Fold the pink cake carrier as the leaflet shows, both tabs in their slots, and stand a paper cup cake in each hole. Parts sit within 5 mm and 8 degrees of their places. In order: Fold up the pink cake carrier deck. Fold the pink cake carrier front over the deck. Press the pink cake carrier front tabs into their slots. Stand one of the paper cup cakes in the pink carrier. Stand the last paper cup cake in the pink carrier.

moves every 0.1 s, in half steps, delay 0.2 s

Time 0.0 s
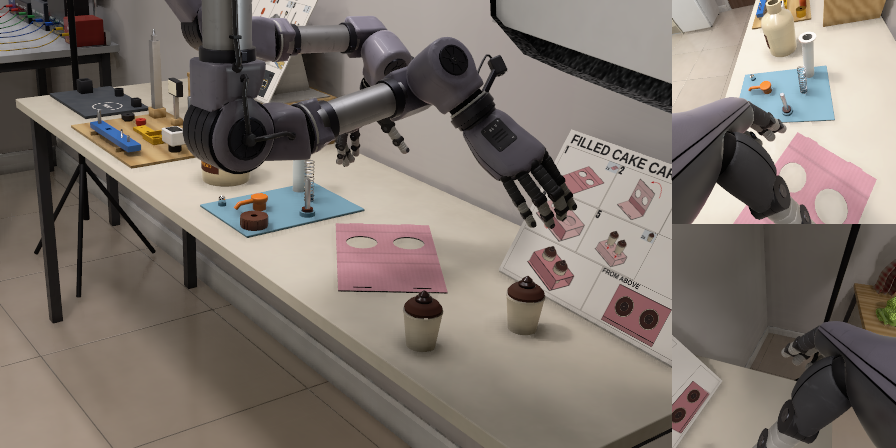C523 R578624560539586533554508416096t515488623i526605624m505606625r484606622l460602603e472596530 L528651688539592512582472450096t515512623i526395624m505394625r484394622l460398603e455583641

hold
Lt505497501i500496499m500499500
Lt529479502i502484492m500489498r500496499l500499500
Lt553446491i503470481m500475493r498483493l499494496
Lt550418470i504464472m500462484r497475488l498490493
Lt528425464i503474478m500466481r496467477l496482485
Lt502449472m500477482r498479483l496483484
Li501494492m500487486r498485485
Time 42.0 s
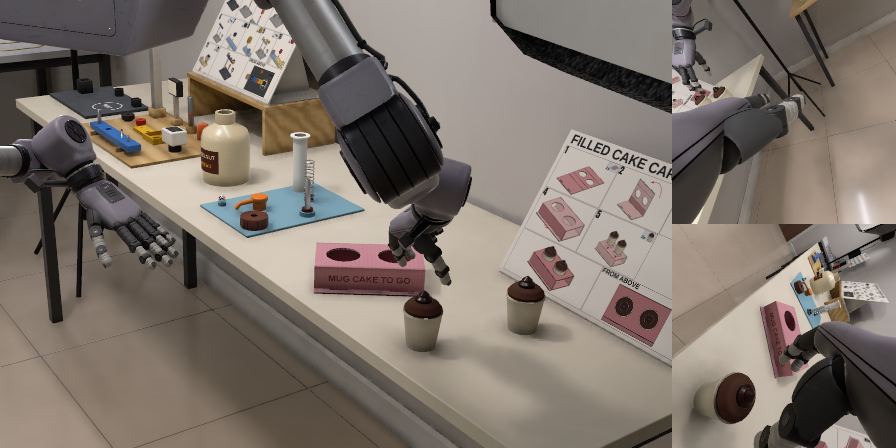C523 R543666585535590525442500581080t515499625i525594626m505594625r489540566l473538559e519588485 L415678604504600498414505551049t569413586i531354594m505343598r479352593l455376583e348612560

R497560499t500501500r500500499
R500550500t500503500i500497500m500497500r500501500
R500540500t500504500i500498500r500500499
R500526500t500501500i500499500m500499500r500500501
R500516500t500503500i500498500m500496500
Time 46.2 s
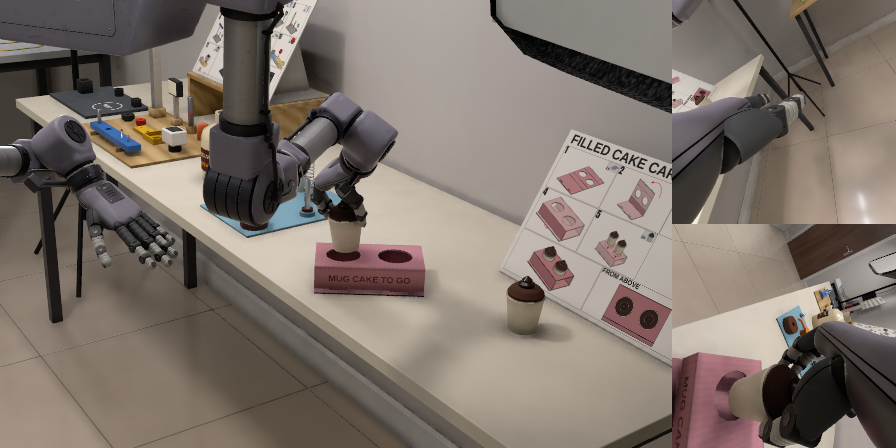C523 R511671645527590533423500564058t515509624i524583625m505583626r488542556l472540551e475622550 L415678604504600498414505551049t569413586i531354594m505343598r479352593l455376583e348612560

R497548499
R502544499
R502536499
R500528500
R500520500t501509500i500495500m500495499r500501500
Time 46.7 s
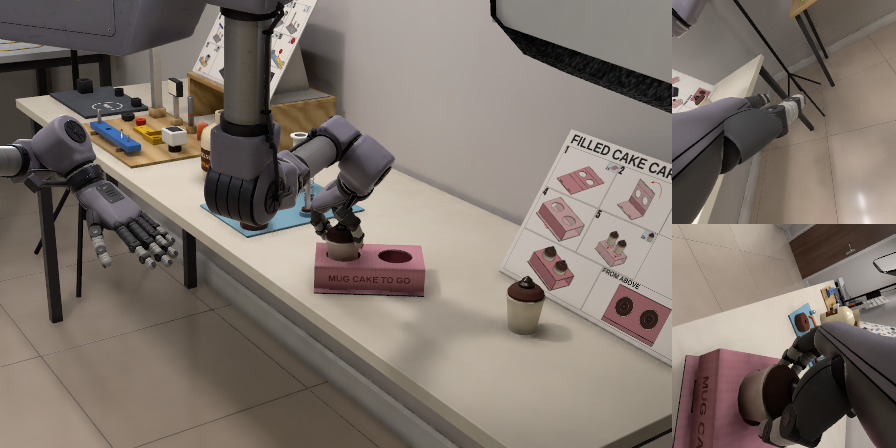C523 R511681645527590533423500564058t515509624i524583625m505583626r488542556l472540551e476622550 L415678604504600498414505551049t569413586i531354594m505343598r479352593l455376583e348612560

R500512500t500503500i500498500m500498500
Rt500499500i500501500m500501500r500499500
Rr500499500
Ri500501500m500501500
R500500500t500499500i500502500m500501500
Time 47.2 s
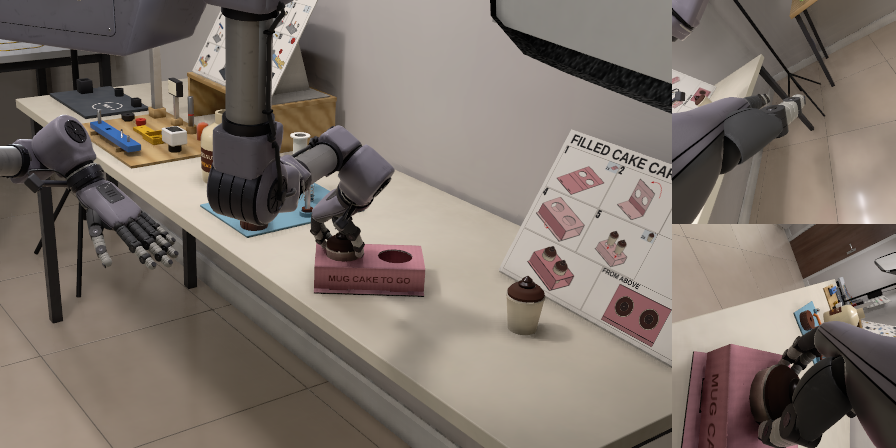C523 R511684645527590533423500564061t515507624i524584625m505584626r488542556l472540551e476622550 L415678604504600498414505551049t569413586i531354594m505343598r479352593l455376583e348612560

R500498500t500497500i500504500m500503500
R500488500t500493500i501508500m500507500r500499503l500499502
R500476500t500499500i500503500m500502500r500499505l500499504
R500456500t500498500i500503500m500504500r500499505l500499504
R504440499t501496500i500504500m500505500r500499506l500499504
R522436489500502500500l500499504
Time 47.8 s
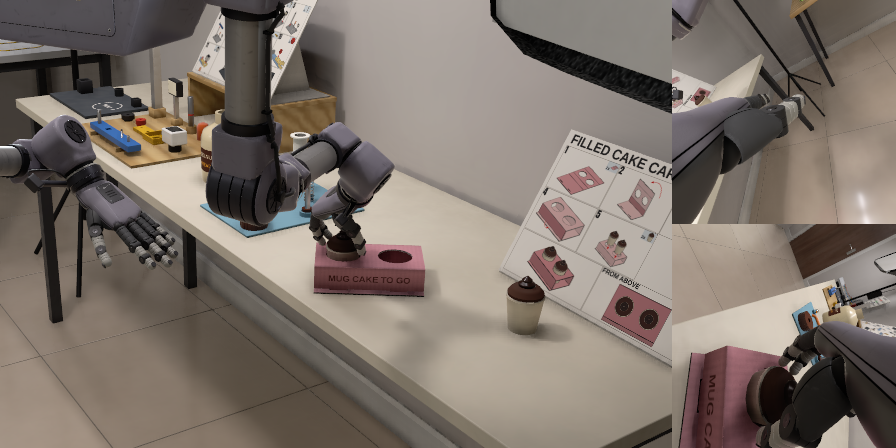C523 R511680645527590533423500564071t515503624i524589626m505589626r489541560l473539554e475622549 L415678604504600498414505551049t569413586i531354594m505343598r479352593l455376583e348612560

R544442474500504500500t500497500r500500504
R574464456500506500500
R596486445500510500500l500500501
R607498439500510500500
R609500439502510499500
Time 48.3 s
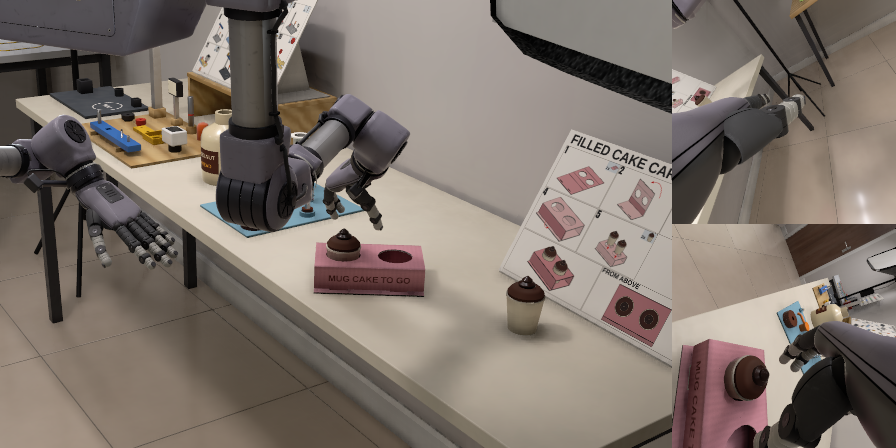C523 R522667639529590532425500566080t515499624i525594626m505594626r489540566l473538559e488622540 L415678604504600498414505551049t569413586i531354594m505343598r479352593l455376583e348612560

R609500439501510497500
R606500437501510497500
R607500439502510499500
R607500439500510500500
R607500439500510500500
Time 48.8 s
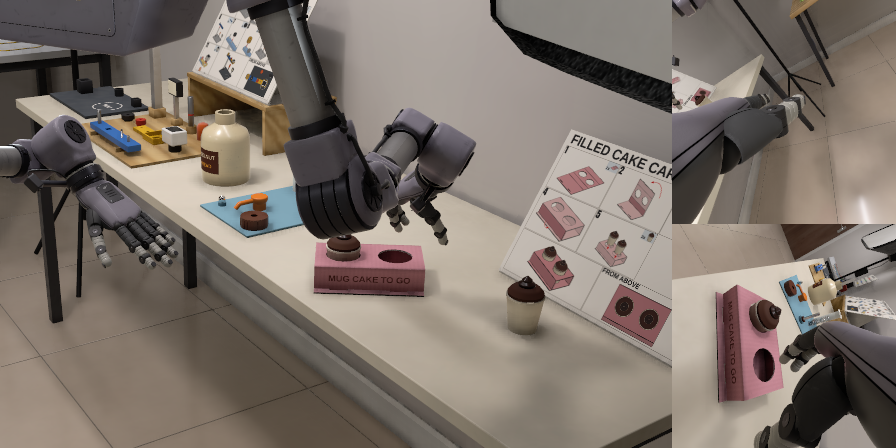C523 R553667621532590530433500574080t515499624i525594626m505594626r489540566l473538559e516612521 L415678604504600498414505551049t569413586i531354594m505343598r479352593l455376583e348612560

R605500440502510499500
R606500437501510497500
R605498440499510498500
R587500450499508498500
R566500463500506500500
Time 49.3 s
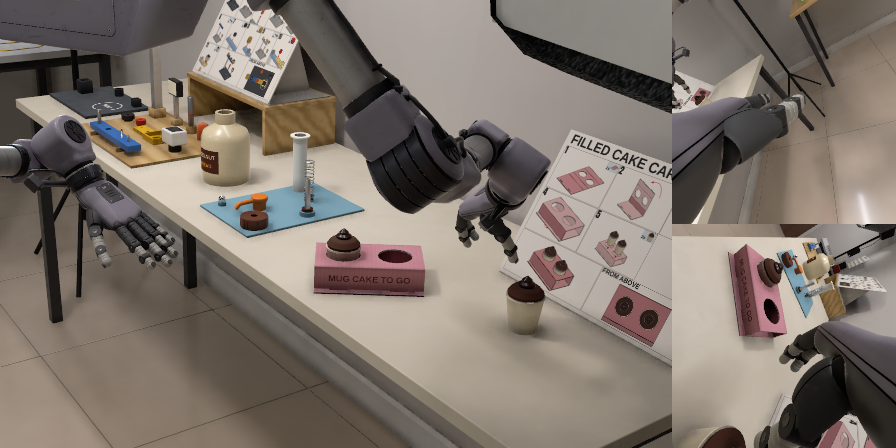C523 R578667606535589528439500579080t515499624i525594626m505594626r489540566l473538559e535596513 L415678604504600498414505551049t569413586i531354594m505343598r479352593l455376583e348612560

R536500480500504500500
R513498494
R500500500
hold
R498506501
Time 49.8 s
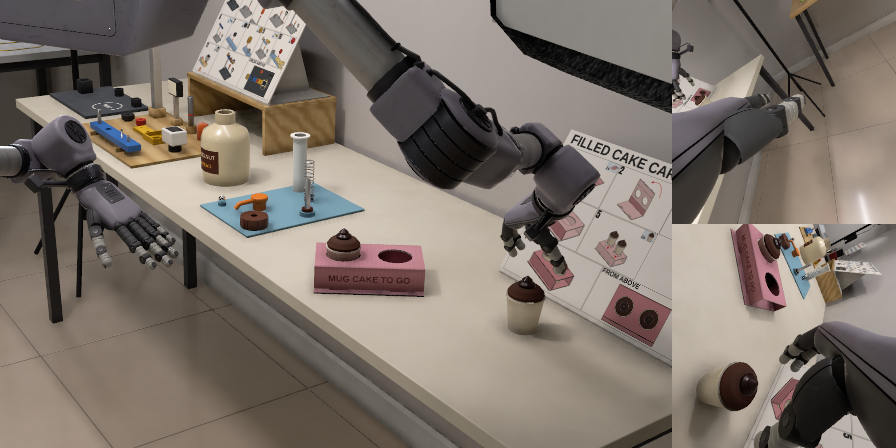C523 R590667600537589526442500581080t515499624i525594626m505594626r489540566l473538559e539592513 L415678604504600498414505551049t569413586i531354594m505343598r479352593l455376583e348612560

R489526504
R481548506t500501500m500499500
R485560505t500505500i500499500
R495558504t500502500
R500550500i500500499
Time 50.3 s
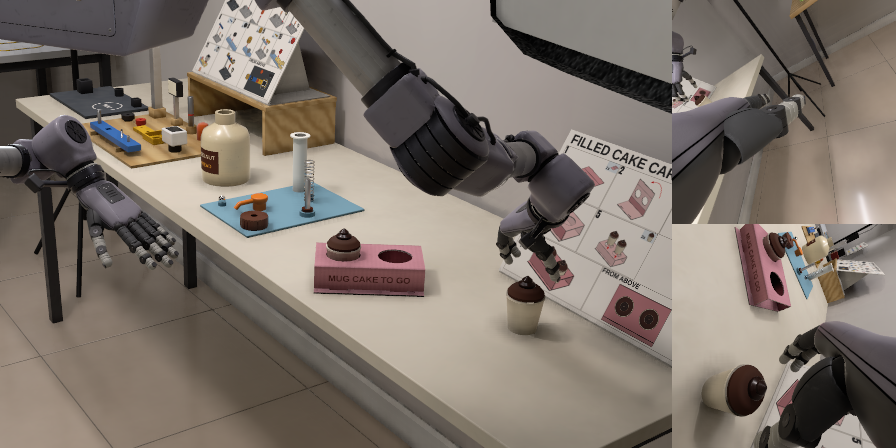C523 R588674601536589526442500581079t515500624i525594626m505594626r489540566l473538559e535598517 L415678604504600498414505551049t569413586i531354594m505343598r479352593l455376583e348612560

R500538500t500504500i500498500m500497499r500500499
R500526500t500502500i500499500m500499500r500499500
R500516500t500505500i500496500m500496500
Rt500506500i499493500m500494500r500500501
Rt500505500i499490500m500490500
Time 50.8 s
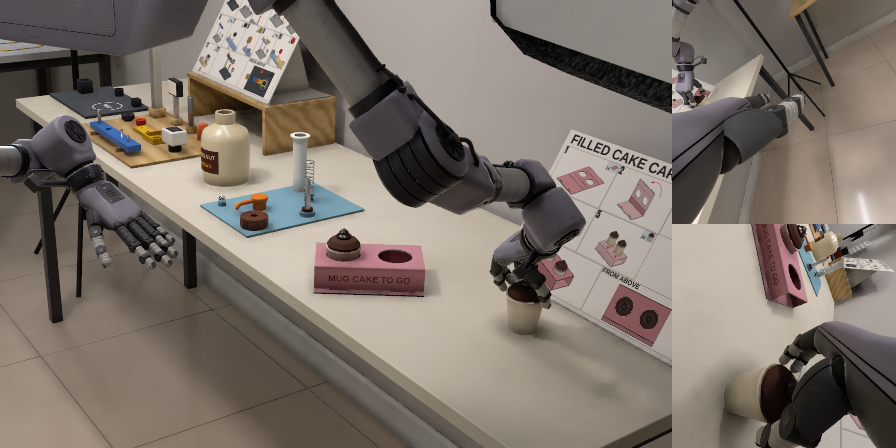C523 R588684601537589526442500581072t515504624i525592625m505592625r489540566l473538559e532602523 L415678604504600498414505551049t569413586i531354594m505343598r479352593l455376583e348612560

Rt500504500i499494500m500495500
Rt500499500i500495500m500495500
Rt500503500i500499500m500499500
R500498500t501508500i500497500m500498499r500500498l500500499
R498484501t501514499i500496500m500497499r500500497l500500497
R495468504m500496499
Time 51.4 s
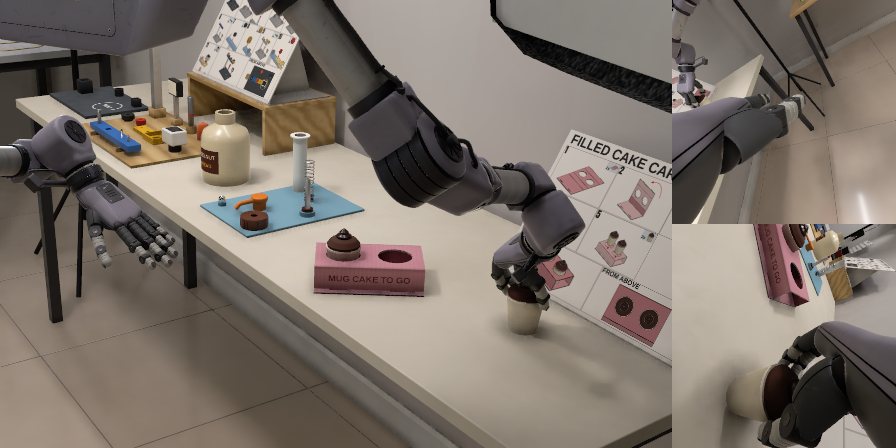C523 R588684601537589526442500581061t515507624i524583625m505583625r489540566l473538559e532602523 L415678604504600498414505551049t569413586i531354594m505343598r479352593l455376583e348612560

R484442516t500512499i500493499m500494499r500500497
R469426529m500493499r500500497l500500498
R451426543l500500498
R439444553i500493500r500500497l500500498
R425472563l500501498
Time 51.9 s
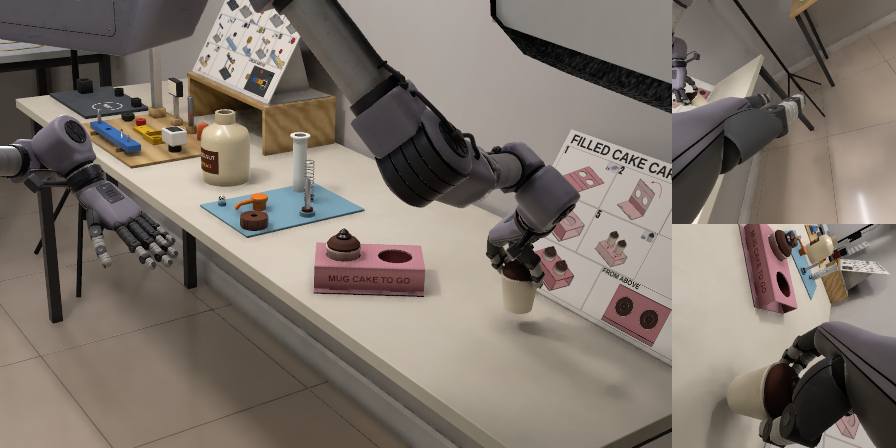C523 R583672605537589526442500581058t515510624i524583625m505583625r489540562l473538556e532599515 L415678604504600498414505551049t569413586i531354594m505343598r479352593l455376583e348612560

R418492572
R414504575r500501497l500501498
R414506575
R416506572
R414506575r500501499l500501499
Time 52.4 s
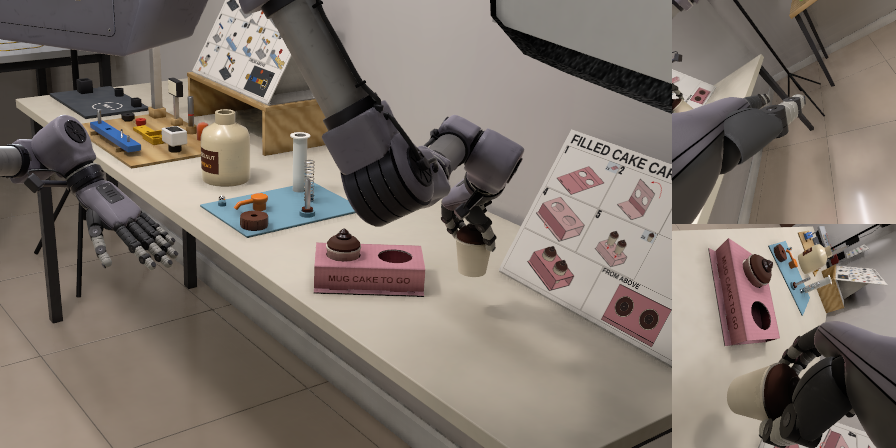C523 R563667622537589526442500581058t515510624i524583625m505583625r488541558l473539553e516613526 L415678604504600498414505551049t569413586i531354594m505343598r479352593l455376583e348612560

R414506575
R416506572
R431504559
R447502546
R472500524
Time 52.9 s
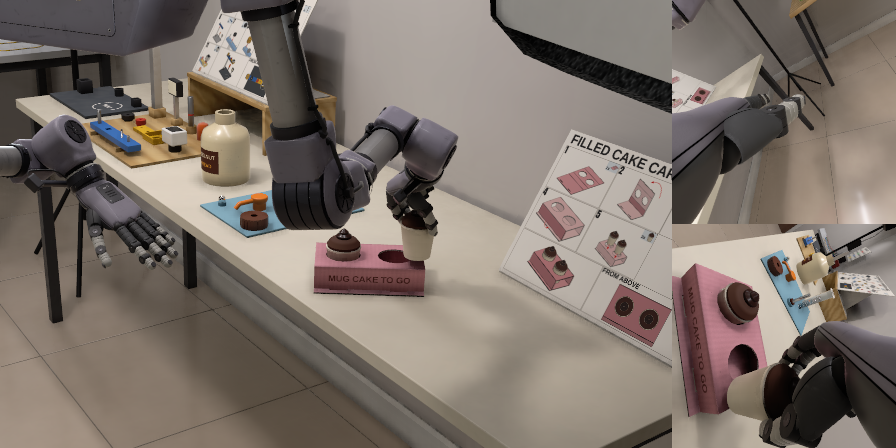C523 R540669641537589526442500581058t515510624i524583625m505583625r488542556l472540551e493621545 L415678604504600498414505551049t569413586i531354594m505343598r479352593l455376583e348612560

R490500509
hold
hold
R499514498
R501530496
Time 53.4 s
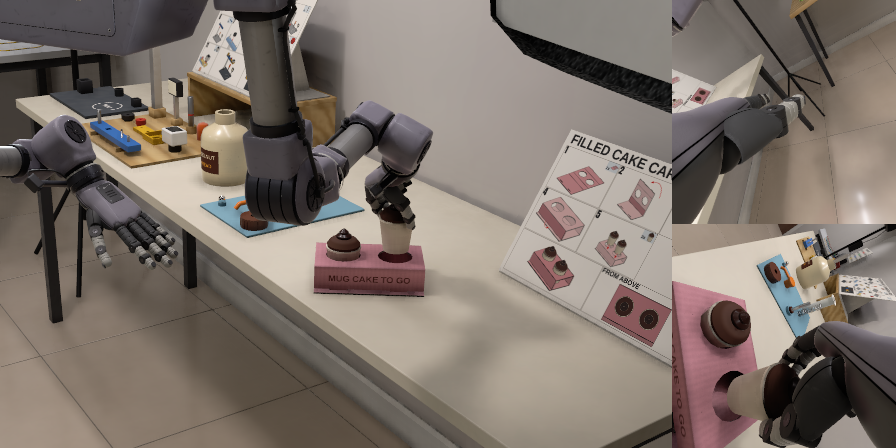C523 R535669646537589526442500581058t515510624i524583625m505583625r488542556l472540551e490621548 L415678604504600498414505551049t569413586i531354594m505343598r479352593l455376583e348612560

R501544496
R499546498
R500544500
R500538500
R500528500
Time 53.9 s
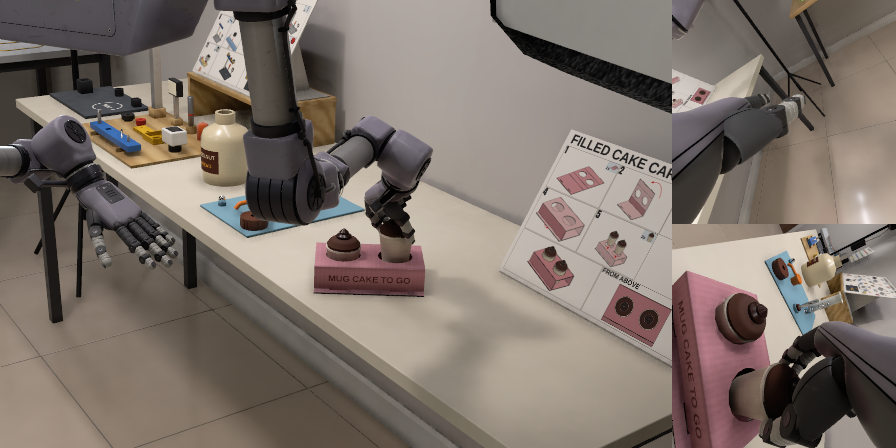C523 R535678645537589526442500581058t515510624i524583625m505583625r488542556l472540551e490621549 L415678604504600498414505551049t569413586i531354594m505343598r479352593l455376583e348612560

R500520500t501509500i500495500m500496500r500501500
R498510501t500503500i500498500m500499500
R500504500t500499500i500501500m500501500r500499500
Rr500499500
Ri500501500m500501500
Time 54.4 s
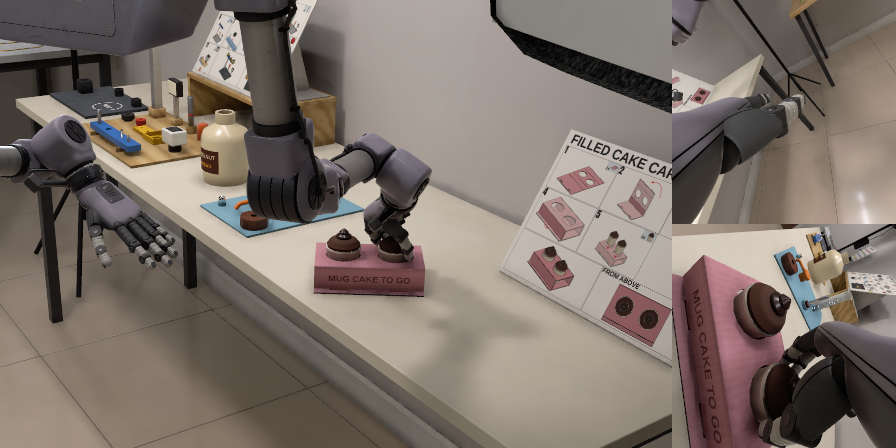C523 R535684645537589526442500581060t514509624i524583625m505584625r488543556l472540551e490621550 L415678604504600498414505551049t569413586i531354594m505343598r479352593l455376583e348612560

Rt500499500i500501500m500501500
R498498501t500497500i500504500m500503500
R498488501t500493500i501508500m500506500r500499503l500499502
R500476500t501499500i500503500m500501500r500499505l500499504
R502462499t501498500i500502500m500503500r500499505l500499504
R499448498t500496500i500504500m500505500r500499506l500499504
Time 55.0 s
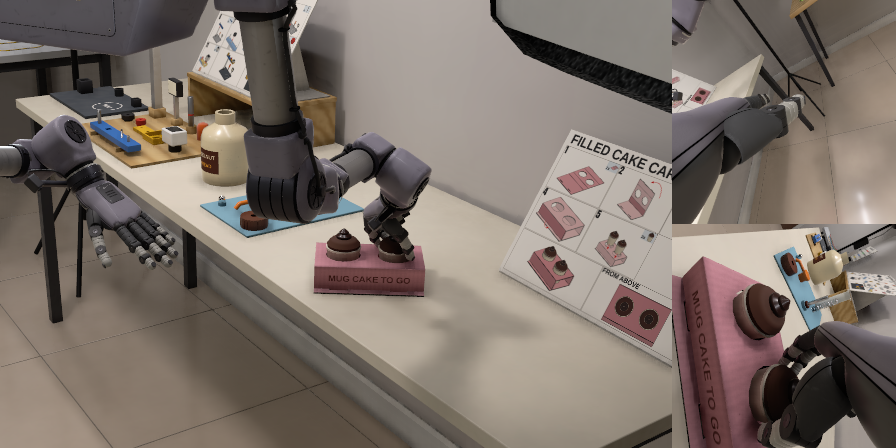C523 R535682645537589526442500581071t514504624i524590625m505589625r488541558l472539552e490621549 L415678604504600498414505551049t569413586i531354594m505343598r479352593l455376583e348612560

R495430489t500495500m500506500l500499504
R488414474r500500504
R478418450
R469430434l500500501
R470448438
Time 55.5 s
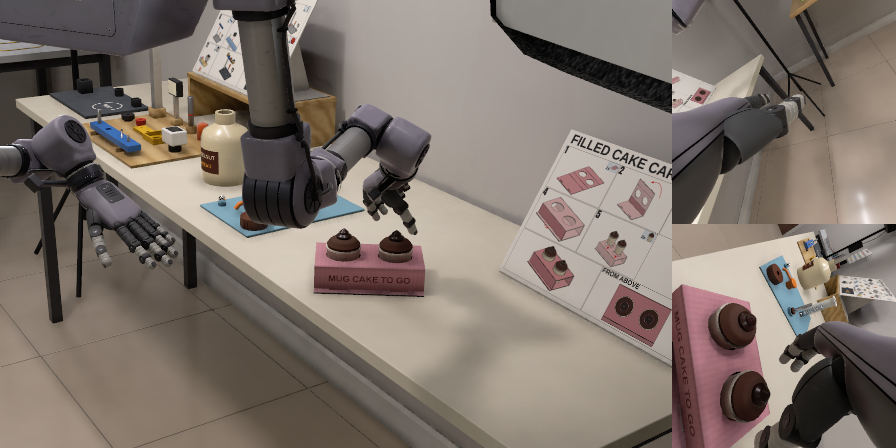C523 R534665642537589526442500581079t515499624i525594625m505594625r489540565l473538559e487622542 L415678604504600498414505551049t569413586i531354594m505343598r479352593l455376583e348612560

R479462454
R488478476
R495492491
hold
hold
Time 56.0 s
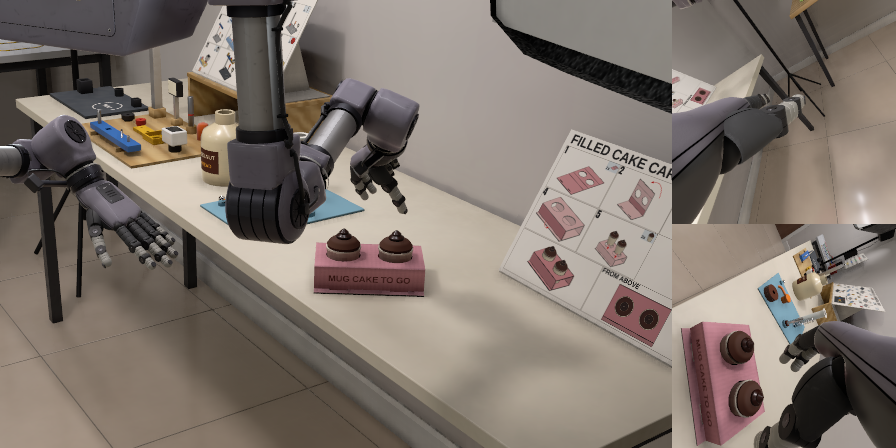C523 R528654630537589526442500581080t515499624i525594625m505594625r489540566l473538559e484622532 L415678604504600498414505551049t569413586i531354594m505343598r479352593l455376583e348612560

hold
hold
hold
hold
hold
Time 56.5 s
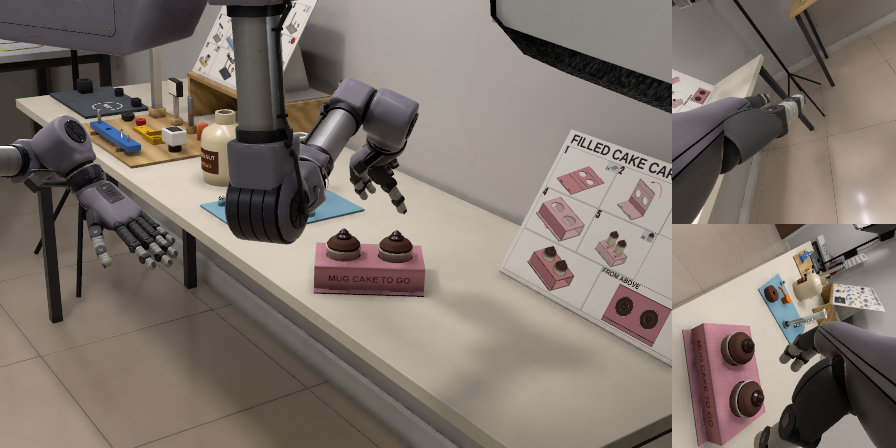C523 R528654630537589526442500581080t515499624i525594625m505594625r489540566l473538559e485622532 L415678604504600498414505551049t569413586i531354594m505343598r479352593l455376583e348612560

hold
hold
hold
hold
hold
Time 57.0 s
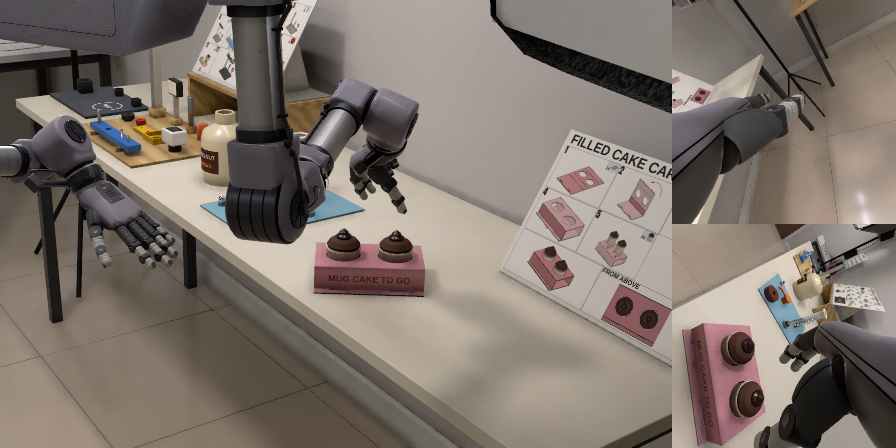C523 R528654630537589526442500581080t515499624i525594625m505594625r489540566l473538559e485622532 L415678604504600498414505551049t569413586i531354594m505343598r479352593l455376583e348612560

done
